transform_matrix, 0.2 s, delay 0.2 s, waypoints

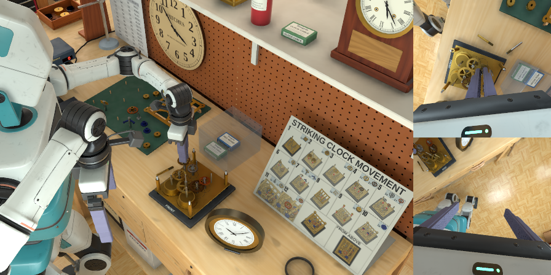R 301 -265 412, 0 0 -100, 0 -100 0, 128. L 475 140 126, 0 0 -100, 35 94 0, 8. Base. Camera 465 -866 1199, 6 71 -70, 100 -10 -1
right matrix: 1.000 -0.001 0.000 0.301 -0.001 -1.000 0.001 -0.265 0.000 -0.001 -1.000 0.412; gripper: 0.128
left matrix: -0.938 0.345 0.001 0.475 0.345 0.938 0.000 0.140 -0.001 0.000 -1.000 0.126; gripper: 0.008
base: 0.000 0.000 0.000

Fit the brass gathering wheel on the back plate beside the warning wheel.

right matrix: 1.000 -0.001 0.000 0.301 -0.001 -1.000 0.001 -0.265 0.000 -0.001 -1.000 0.411
left matrix: -0.938 0.346 0.000 0.475 0.346 0.938 0.000 0.140 0.000 0.000 -1.000 0.121; gripper: 0.000
